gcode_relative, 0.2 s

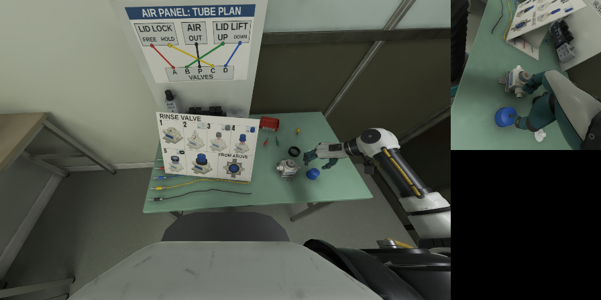R 379 -400 950, 0 0 -100, 36 93 0, 56, tips 15 11 124, 24 82 126, 6 83 125, -10 40 64, -21 39 59. Base. Camera 61 -7 1533, 56 0 -83, 0 -100 0

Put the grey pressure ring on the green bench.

G91 G1 X10.9 Y37.9 Z1.5 A0.0 B0.0 C0.0 S56.3
M100 (ring) 0.0 0.1 1.0
